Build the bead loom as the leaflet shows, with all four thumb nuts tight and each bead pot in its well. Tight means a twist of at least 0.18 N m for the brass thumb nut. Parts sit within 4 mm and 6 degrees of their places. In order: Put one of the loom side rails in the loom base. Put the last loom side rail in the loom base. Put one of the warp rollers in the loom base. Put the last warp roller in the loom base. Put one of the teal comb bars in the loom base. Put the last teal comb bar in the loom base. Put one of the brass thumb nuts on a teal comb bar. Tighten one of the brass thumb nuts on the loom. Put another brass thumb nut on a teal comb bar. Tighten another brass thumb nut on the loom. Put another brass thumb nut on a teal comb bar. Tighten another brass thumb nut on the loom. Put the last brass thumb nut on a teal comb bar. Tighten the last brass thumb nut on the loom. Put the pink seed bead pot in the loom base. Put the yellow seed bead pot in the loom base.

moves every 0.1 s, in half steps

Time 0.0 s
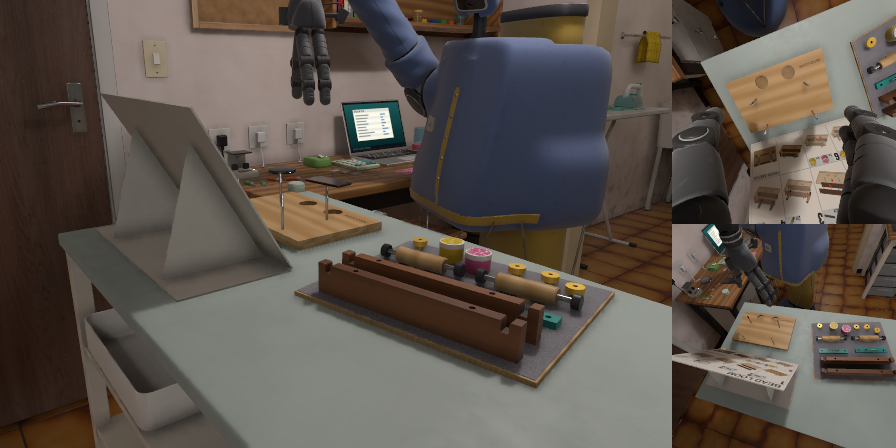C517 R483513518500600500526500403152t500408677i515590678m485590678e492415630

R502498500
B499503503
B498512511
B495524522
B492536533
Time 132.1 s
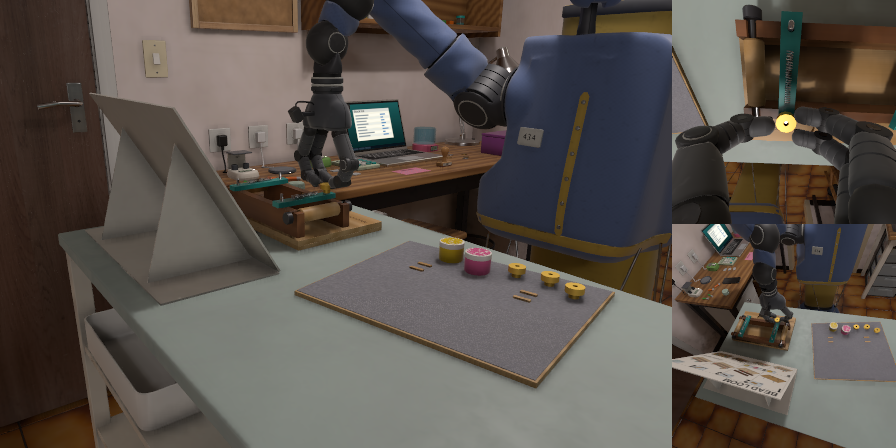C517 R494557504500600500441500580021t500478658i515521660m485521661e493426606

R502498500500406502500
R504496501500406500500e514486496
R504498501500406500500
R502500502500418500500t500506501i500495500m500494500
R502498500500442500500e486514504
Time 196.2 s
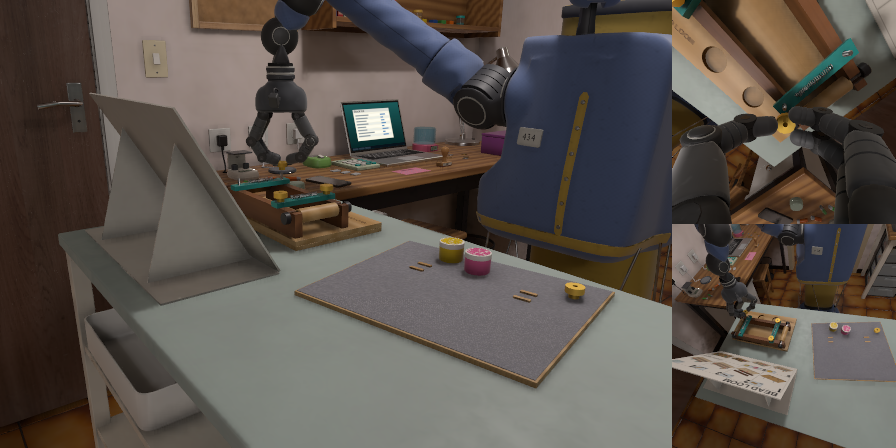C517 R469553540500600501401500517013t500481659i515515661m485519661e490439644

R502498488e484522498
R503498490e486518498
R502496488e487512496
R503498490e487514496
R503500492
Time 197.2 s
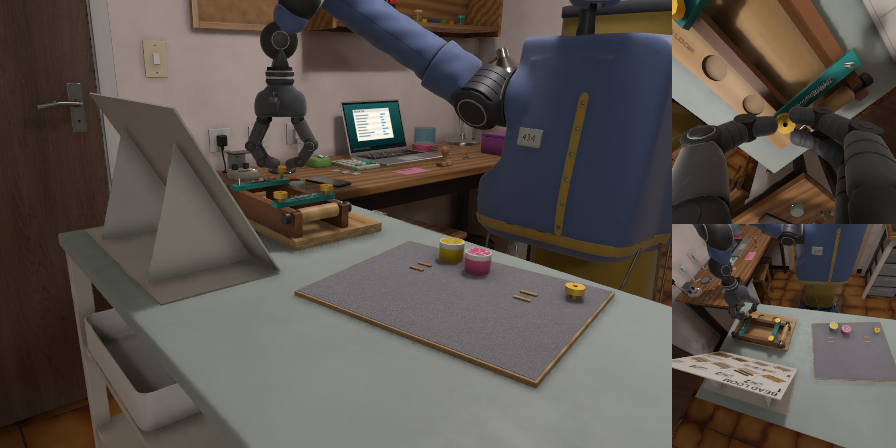C517 R469555537500600500401500517013t500481659i515515661m485518661e486444642

R504508499
R504510499t500503498m500494496
R502506500
R502496500i500499499m500493496
Rt500504498
hold
Rm500493496
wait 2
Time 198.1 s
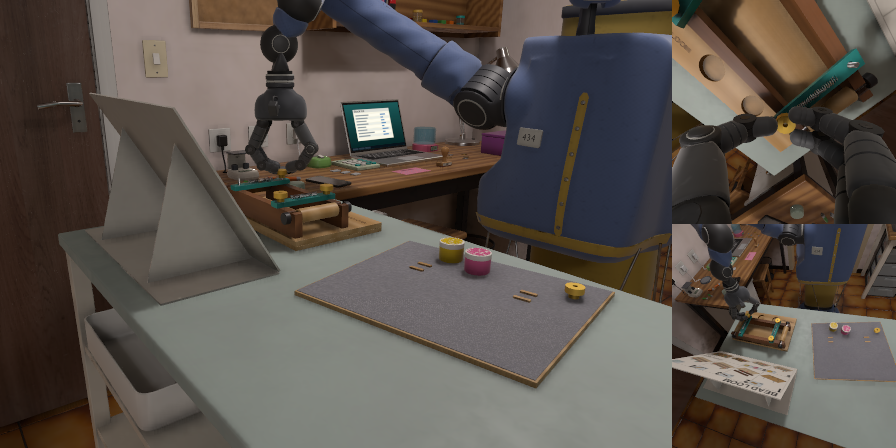C517 R469557537500600500401500517013t500481658i515514660m485519660e486445642

R502496498500540500500t500504499
R502496498500580500500
R502496498500594500500t500505498i500498499m500492496e492514501
R502498498500596500500
R502498498500596502500t500506497i500497498m500491495e492512501
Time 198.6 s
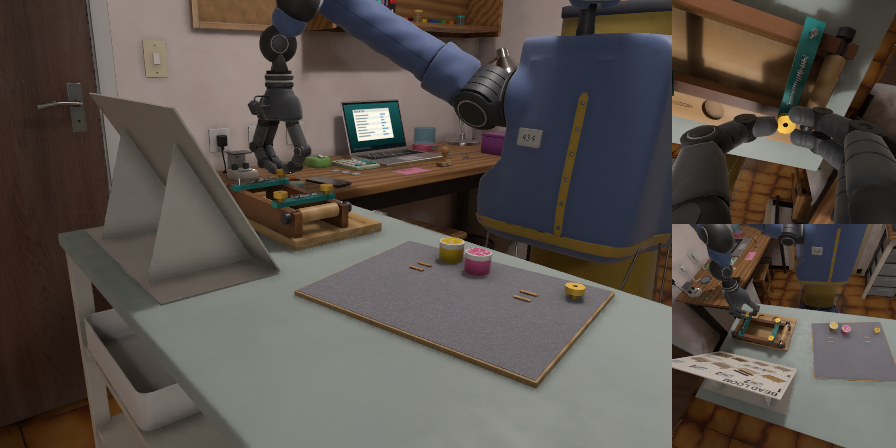C517 R468557537500600500432500573013t500481659i515515660m485519660e484447643

R502498500500594500500
R502498498500594500500t500505498i500497499e492514503
R504496497500594500500
R504496497500594500500e492512501
R504498499500596500500
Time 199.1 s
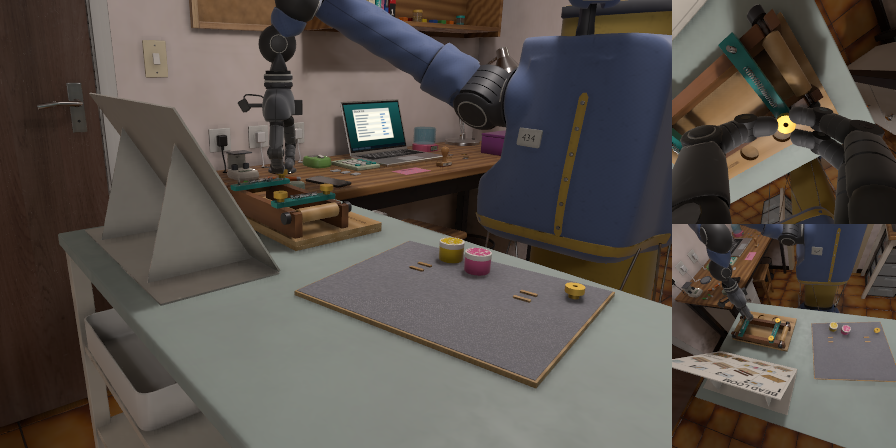C517 R468557537500600500513500599013t500482659i515515661m485519661e482450643

R504498499500596500500e492514503
R504498497500594500500
R504498497500594500500e494514501
R504498497500594500500
R504498497500594500500e492514501
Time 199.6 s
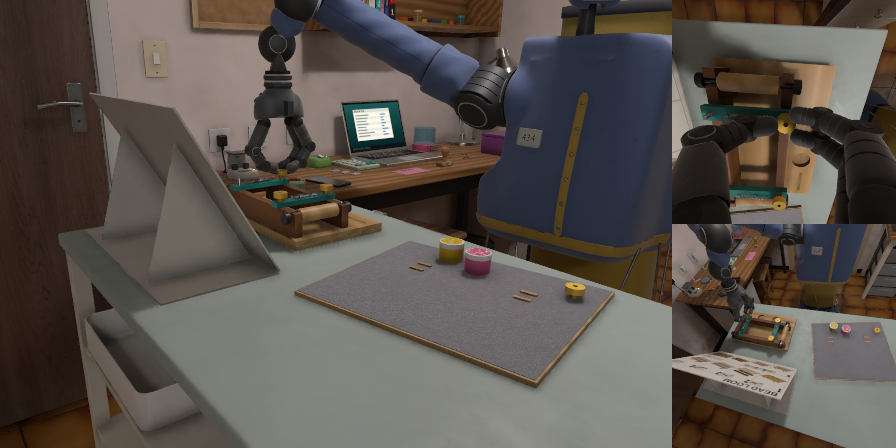C517 R468557538500600500586500552013t500481659i515515661m485519661e481453644

R504498497500596500500
R505498495500596500500e494512501
R503498496500594500500
R503498496500594500500e494512503
R503498496500594500500
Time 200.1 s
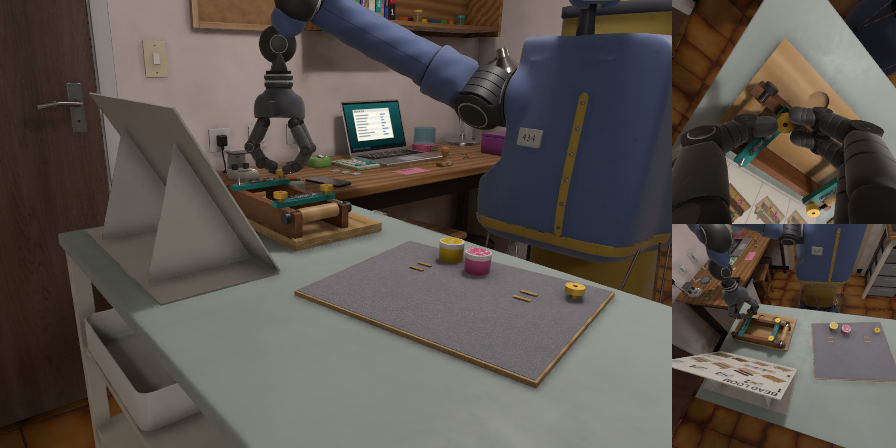C517 R468557538500600500594500466013t500481659i515515661m485519660e480455644

R503498496500594500500e494512503
R503498496500596500500
R501498496498596500500e495512505
R502498498498594500500
R502498498500594500500
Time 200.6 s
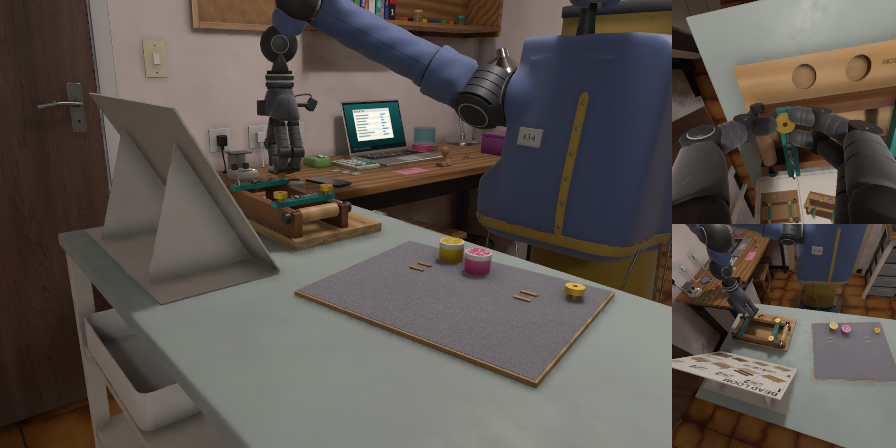C517 R468557538500600500532500405013t500481659i515514661m485518660e479457645

R504498497500594500500e496510503
R504498497498596500500
R504498497498596500500e495514505
R504498497500594500500t500505498i500499499e504492501
R504498497500592500500e510480499
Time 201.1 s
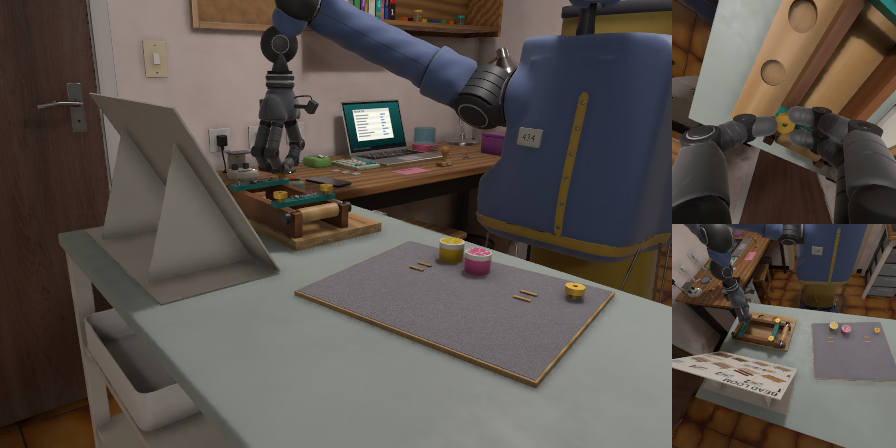C517 R469557538500600500454500411013t500480659i515514661m485518660e478458644

R504498499500586500500t500504499m500494497e506488503
R502498500498564500500t500501500m500498499e508488503
R502498500500540500500t500499500i500501500m500501500e510482503
R504498499500518500500t500497500i500502500m500502500
Rt500495500i500504500m500504500
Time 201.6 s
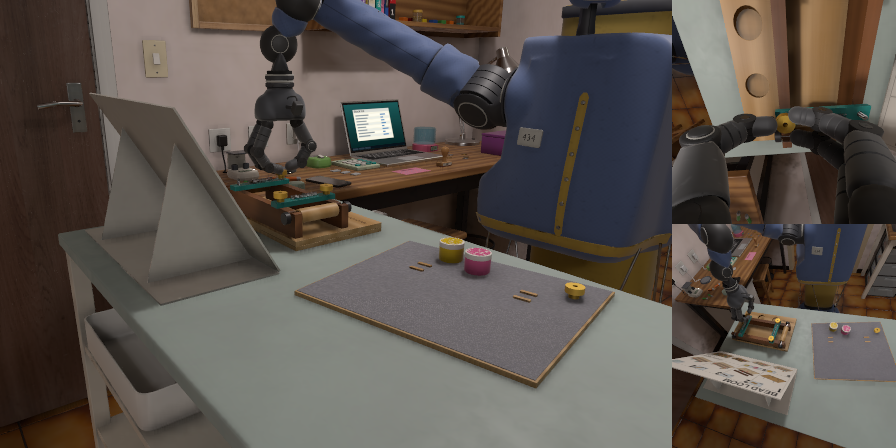C517 R469557537500600500412501452014t500480659i515514660m485519660e481453643

R502498502t500497500
Ri500506500m500501500
Ri500504500
Rt500501500
R504496497
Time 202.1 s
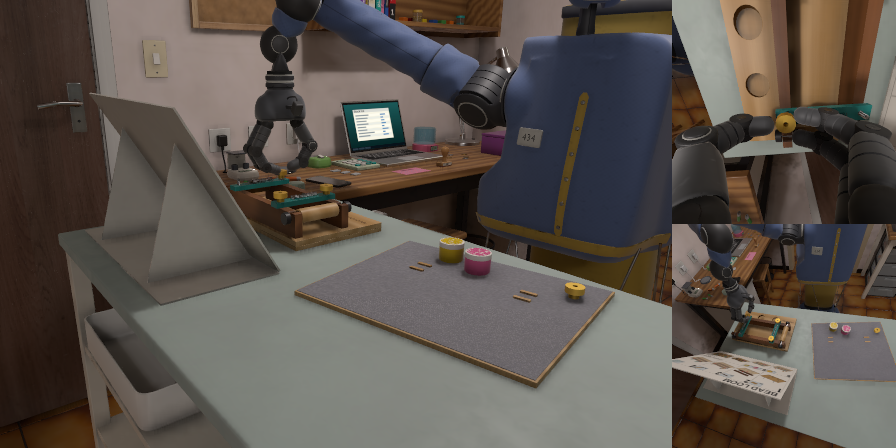C517 R469557538500600500412500452022t500477659i515521661m485521660e481453644

hold
hold
R502498500500498500500
R502498500500486500500
R502496502500466502500e503496504
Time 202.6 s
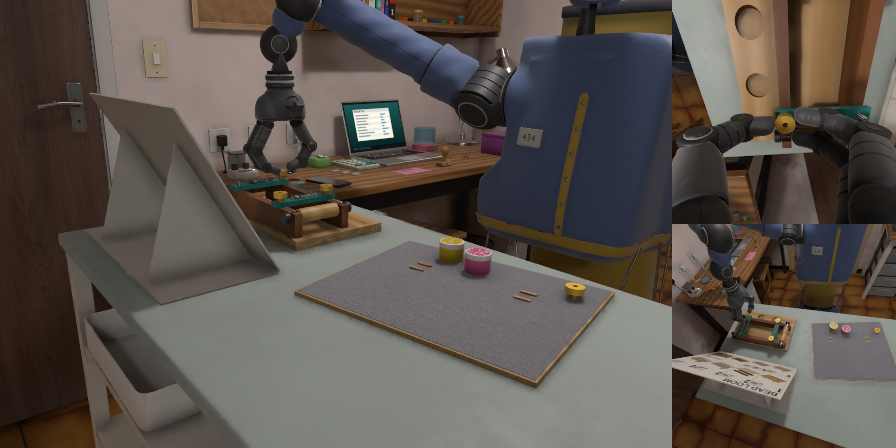C517 R469557537501600500413501451021t500478659i515521661m485521660e481453644

R502496502500440502500
R504496499500416500500e504494503
R502498500500406500500
R500496500500404500500e504494501
R500496500500406500500
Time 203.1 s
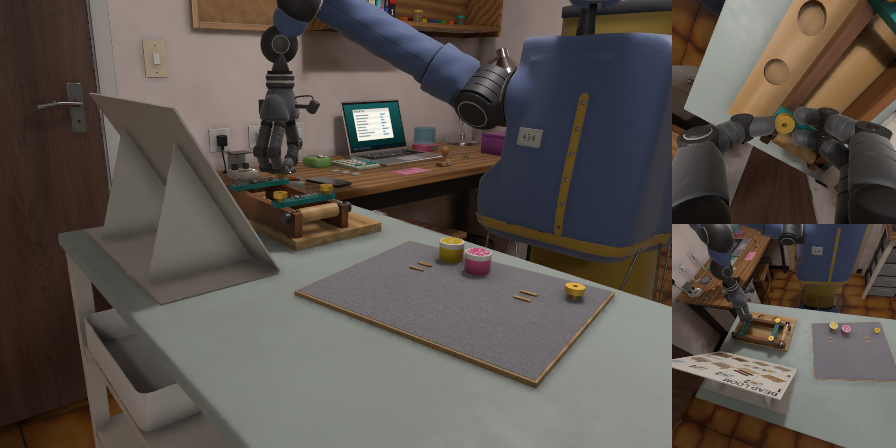C517 R469557538500600500464500407021t500478659i515521661m485521660e482450644

R502496500500406500500e504494499
R502498500500404500500
R502496500500404500500e506490499
R502496500500404500500
R502496498500404502500e506490497
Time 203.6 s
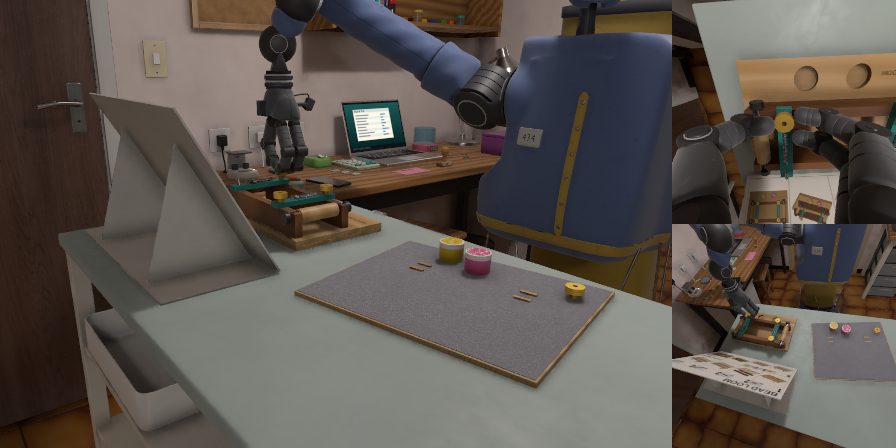C517 R468557538501600500550499413021t500478659i515521661m485521660e484447643

R502498498500406502500
R502498498500406500500e504492497
R502498500500404500500
R502496500500404502500e506490497
R504496497500404502500
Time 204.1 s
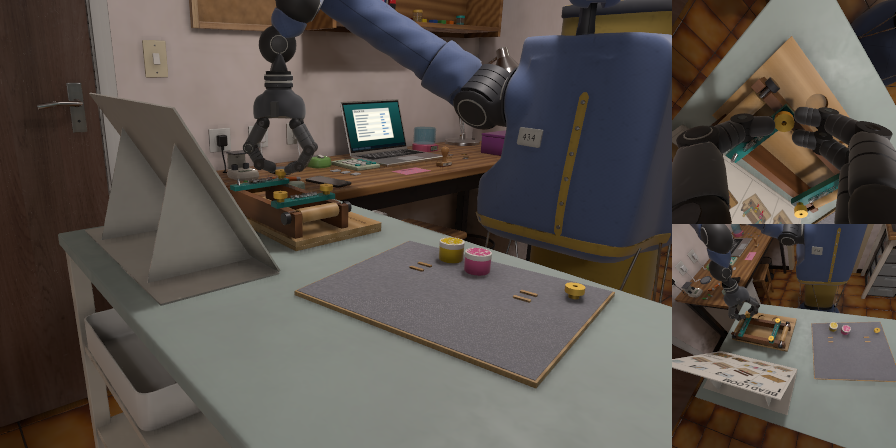C517 R468557537500600500600500494021t500478659i515521661m485521660e486444642

R504496497500404500500e505490495
R504498499500404500500
R502496500500406500500e508490497
R504496497500406500500
R504496497500404502500e507488495
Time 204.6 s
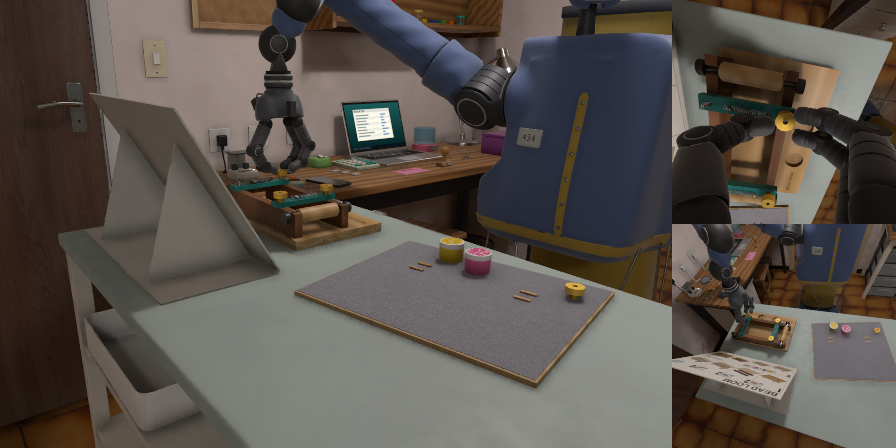C517 R468557537500600500567500575021t500478659i515521661m485521660e488440641

R504498499500404502500
R504496499500404500500e506490497
R504498499500406500500
R504498499500408500500e489518508
R504496501500408500500
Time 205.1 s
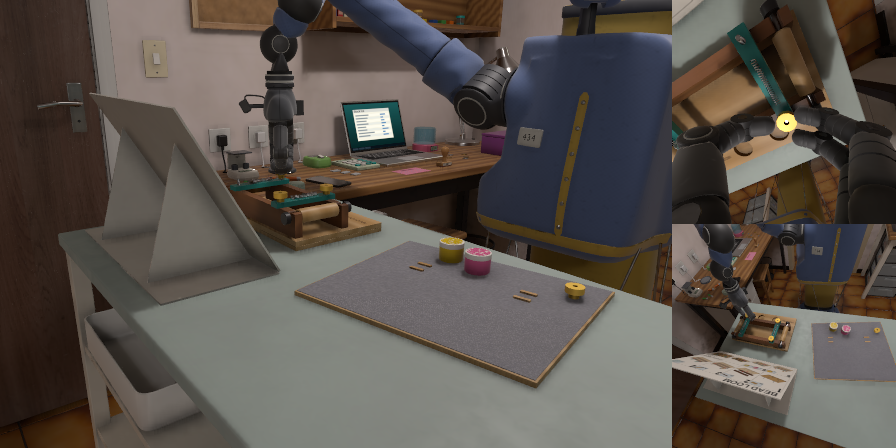C517 R469557537500600500484500599021t500478659i515521661m485521660e489439640

R504498501500406500500
R506498499500406500500
R506498499500406500500e506490497
R504498501500404502500
R502498502500408502500t500504500i500495500m500495500
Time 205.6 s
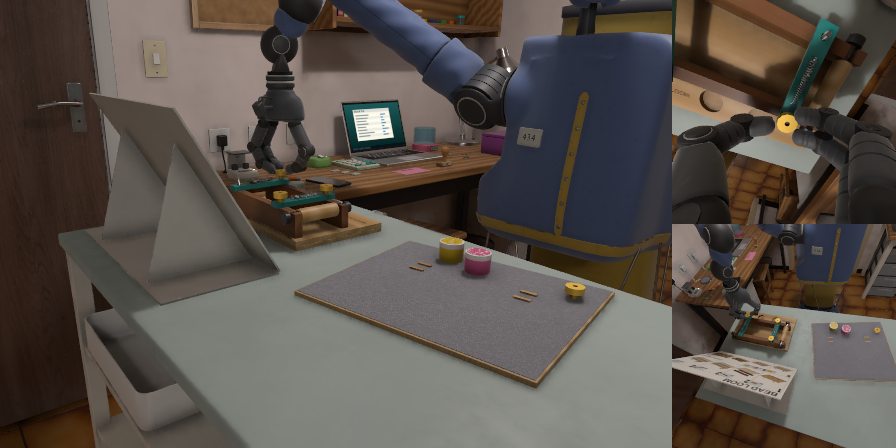C517 R469557537500600500418500557021t500478659i515521661m485521660e490437640

R502498502500432500500t500505500i500494500e492514503
R502498502500458500500t500505500m500498500e485526508
R504498499500480500500t500504500i500499499m500501499
R504498499t500501498i500497498m500497498
Rt500501498m500496498
